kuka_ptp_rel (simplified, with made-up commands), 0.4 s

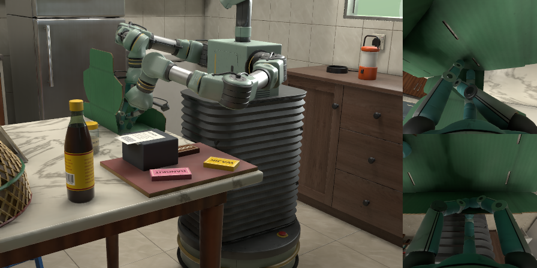R joints 105 18 -95 98 -109 106 -17, 471 -29 54, 1 1 -100, -47 -88 -1, 0, tips 0 -6 142, 6 2 141, -9 4 141. L joints 84 37 -75 99 -121 91 127, 565 101 27, 24 -38 -89, 1 92 -39, 29, tips 0 -33 130, 14 -13 156, -14 -6 155. Torso joints 138. Base. Camera 1194 1570 453, -51 -81 -27, -85 53 2

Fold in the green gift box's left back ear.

R: PTP_REL {A1 0.04, A2 -0.11, A3 0.00, A4 -0.01, A5 -0.01, A6 0.04, A7 0.08}
R: GRIP(10.6)
L: PTP_REL {A1 -0.53, A2 0.89, A3 0.64, A4 0.54, A5 0.29, A6 -0.19, A7 -0.46}
L: GRIP(30.4)
L: SET_middle({middle_x -0.7, middle_y -1.0, middle_z 0.1})
